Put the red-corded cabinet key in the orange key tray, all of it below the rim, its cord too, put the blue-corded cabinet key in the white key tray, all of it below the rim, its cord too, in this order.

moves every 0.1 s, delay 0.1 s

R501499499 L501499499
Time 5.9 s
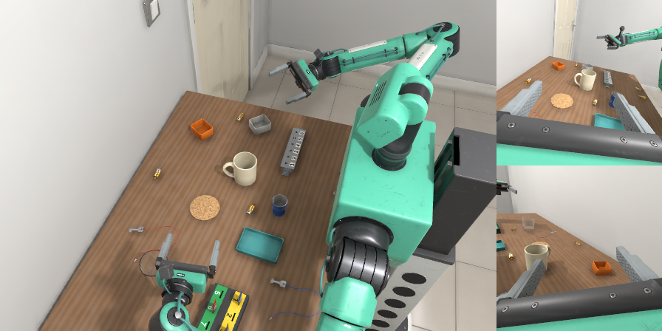C552 R525741523413509452452467581110e660705540 L464736374514512598599501485110e523762263

R501497500 L501497499
R501491500e500492500 L501491500e500492500
R501483500e499484501 L501484500e500484501
R501478499e499478501 L501478499e500479500
R501473499e500477499 L501473499e498477500
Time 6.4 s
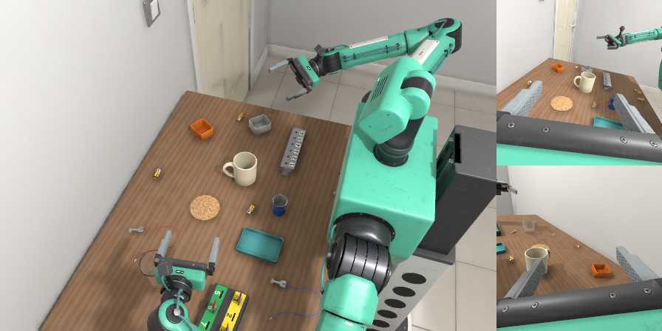C552 R525735523413509452452467581110e660699540 L464729373514512598599501485110e522755263

R501474500e501478499 L501474500e498477500
R501478500e500479500 L501478500e499478500
R501479499e499480501 L501479500e500480500
R501479499e499480501 L501478499e500480500
R501479500e499480501 L501479499e500480500
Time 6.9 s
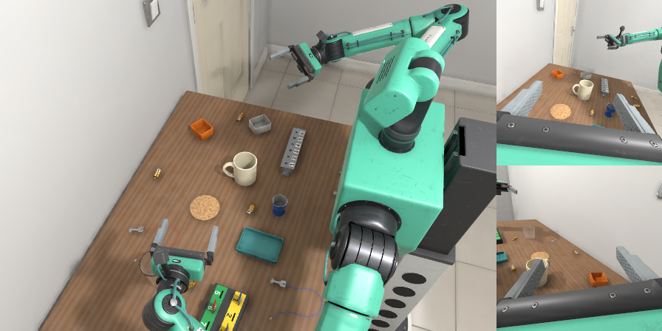C552 R525722523413509452452467581110e661687540 L464716374514512598599501485110e522743263

R501481500e499480501 L501482499e501481500
R501486499e498483502 L501487500e502484501
Re497491502 L501493500
hold
hold
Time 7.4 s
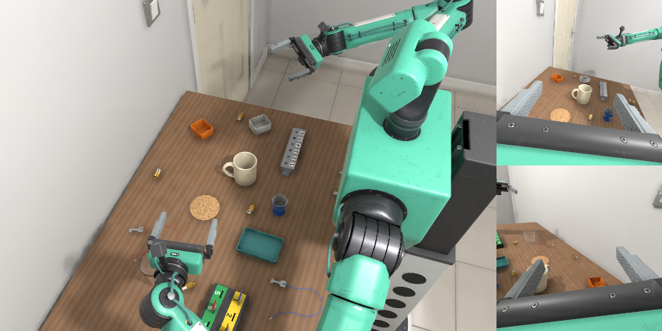C552 R525716523413509452452467582110e660680541 L464711374515512598599501485110e523737263

hold
hold
hold
B496494495
B489484487
B482473479
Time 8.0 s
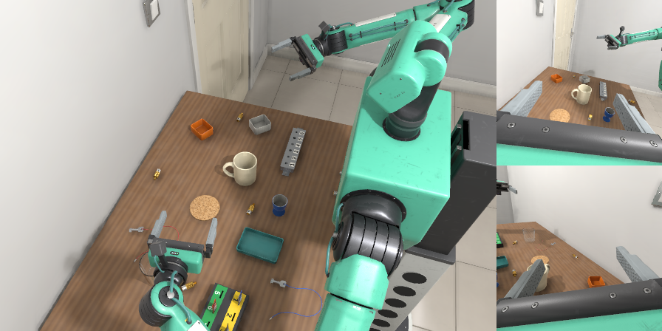C552 R529716525412509454453467582110e666680541 L465712377516511598599501483110e523736267

B476464472
B471457466
B468453462
B466451460
B466450460
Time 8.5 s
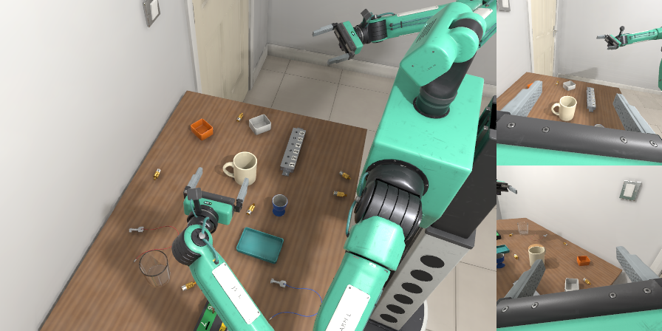C552 R566716548407509464464467587110e697680547 L485711409528512595596501472110e528736288

B468454462
B472460467
B478467474
B485477482
B492488490
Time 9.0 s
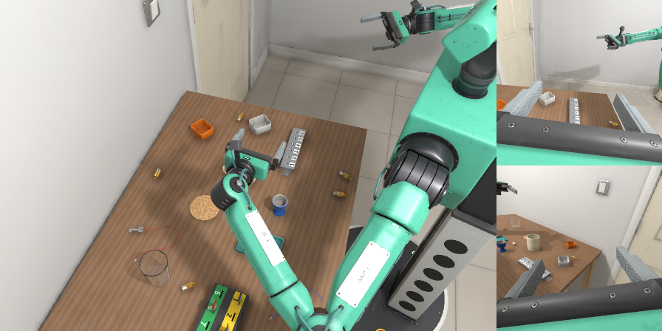C552 R609716567403508477475467591110e743680549 L511710439540512591592501460110e538737317

hold
hold
hold
hold
hold
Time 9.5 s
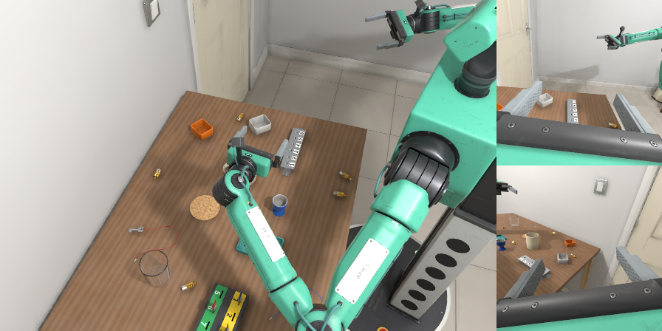C552 R609716568403509477476467591110e744680549 L511711440540512591591501459110e538736318

L502499499
hold
hold
hold
L500500499500500500460
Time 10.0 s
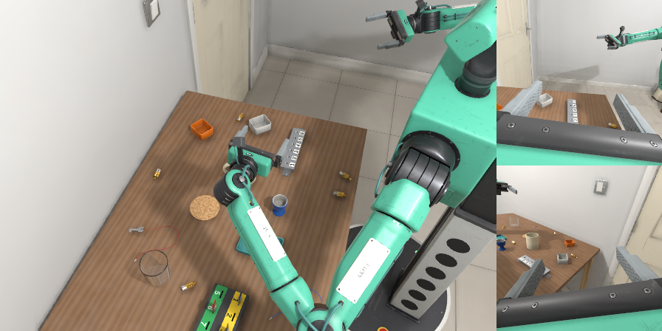C552 R609716568403509477476467591110e744680549 L511711440540512591591501460110e538736318

L496503498499497499460
L490507498497494498460
L481513496495490497466
L473518495494487496500
L468521494493485496500
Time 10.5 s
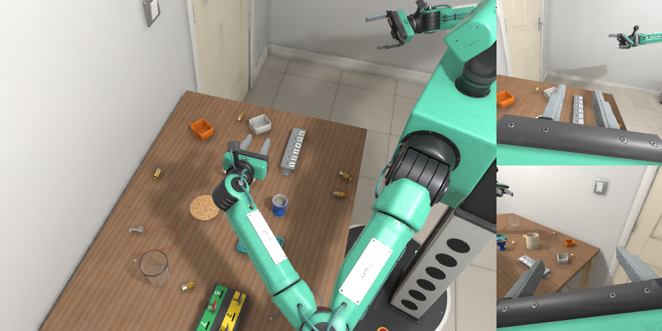C552 R609716568403509477476467591110e744680549 L502717439527517595596494473042e540733315

L468522494492484495500
L468522494492484495500
L468522493492484496500
L468522493492483496500
L468523493492483495500
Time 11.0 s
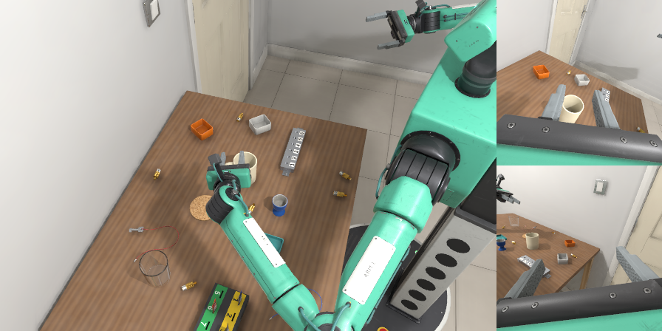C552 R609716568403509477476467591110e744680549 L484730435500530595598483505042e540723310

L468522493492484495500
L468522492492484495500
L468522492492484496500
L469522491492483496500
L469522491492483495500
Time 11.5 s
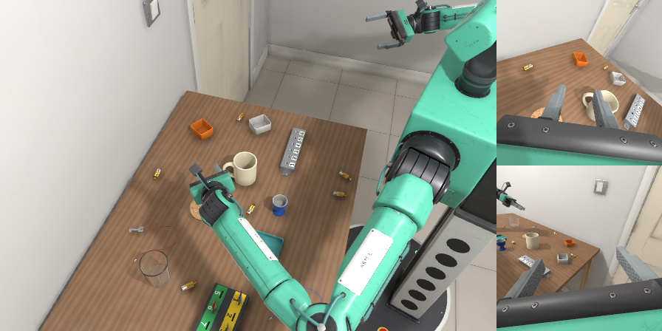C552 R609716568403509477476467591110e744680549 L466743432476545586590478537042e535713310

L469522491492484495500
L469522491492484495500
L469522491492484496500
L469522491492483496500
L470522491492483495500
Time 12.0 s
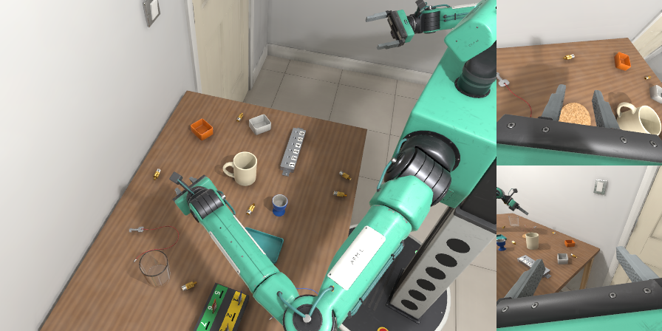C552 R609716568403509477476467591110e744680549 L450754427458558570574477563042e530718315

L470522490492484495500
L470522490492484495500
L470521490492483495500
L471521490492484496500
L473520491492484496500
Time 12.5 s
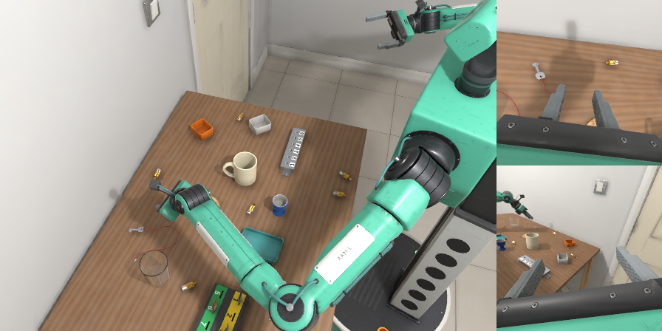C552 R609716568403509477476467591110e744680549 L431768422446573543546483587042e523731329

L476519491492484495500
L483513492492484495500
L490508493492484495500
L491508494492485496500
L488511495493487497500
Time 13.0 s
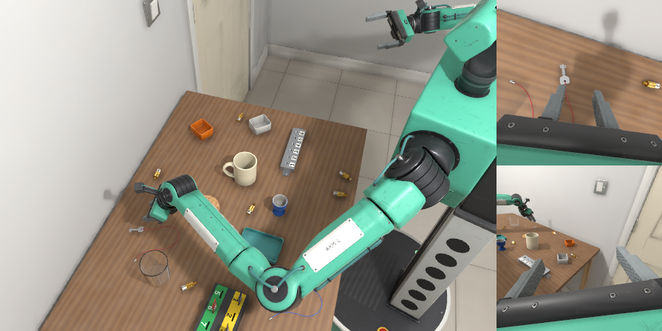C552 R609716568403509477476467591110e744680548 L421776417445582515517494598042e517737343

L480520494496491497500
L475526494497494498500
L480524495497496499500
L489518497498497499500
L496508498
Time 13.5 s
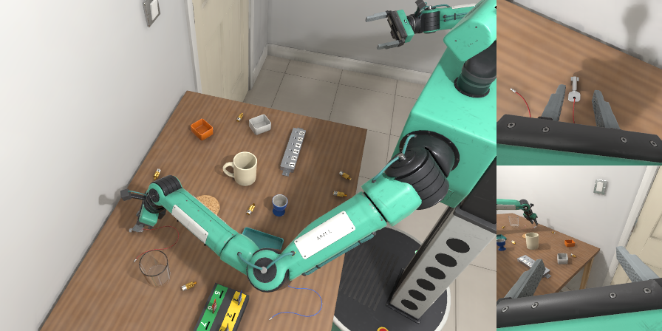C552 R609716568403509477476467591110e744680548 L411788415447585503505500600042e513740356

L501502499500499500500
hold
hold
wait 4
L501498499
hold
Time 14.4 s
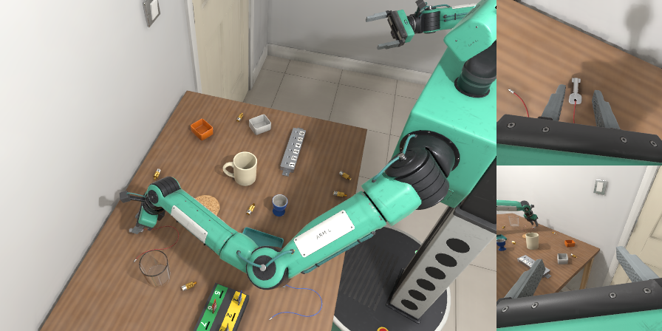C552 R609716568403509477476467591110e744680548 L411789415447585502504500600042e513740356

hold
hold
L501501499
L501503499
L502504499
L502504499
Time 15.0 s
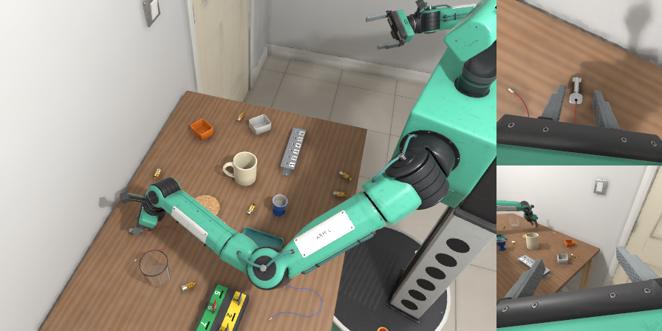C552 R609716568403509477476467591110e744680548 L411790415447585502504500600042e513740356

L502504498
L501504498
L501503499
L501504500
L501504500
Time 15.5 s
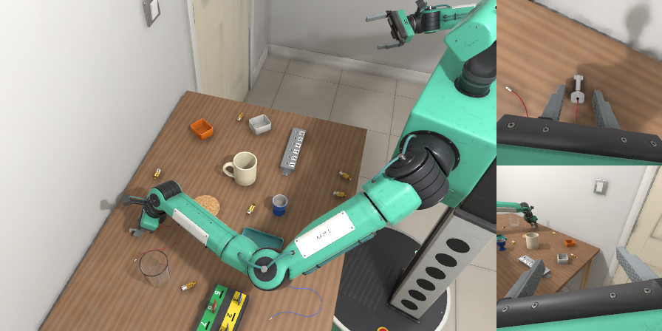C552 R609716568403509477476467591110e744680548 L412793414447585502504500600042e514741356

L501504499
L501505499
L500505499
L501499499
hold
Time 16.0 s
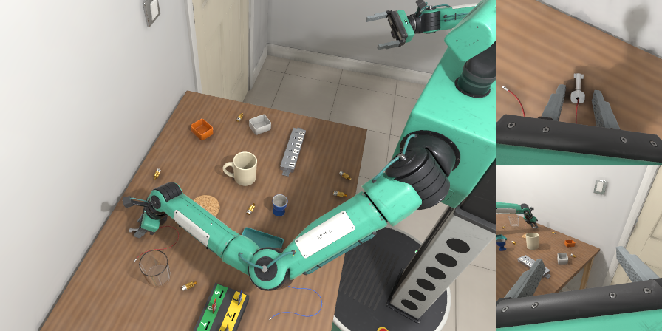C552 R610716568403509477476467591110e744680548 L412794414447585502504500600042e514742356

hold
L500499499
hold
hold
L500499500500500500460
L500499499500500501460
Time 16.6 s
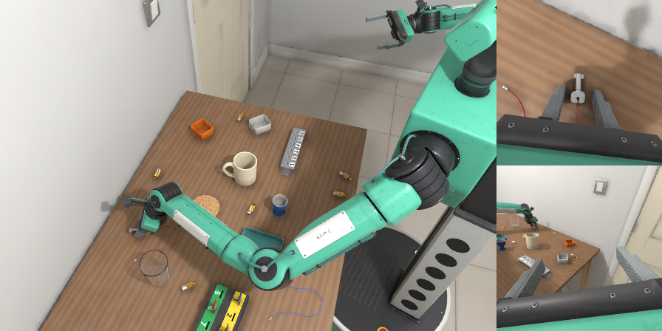C552 R609716568403509477476467591110e744680548 L412794414447585502504500600027e514742356

L501498499500500501473
hold
hold
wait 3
L501491499
L501481499501501500500
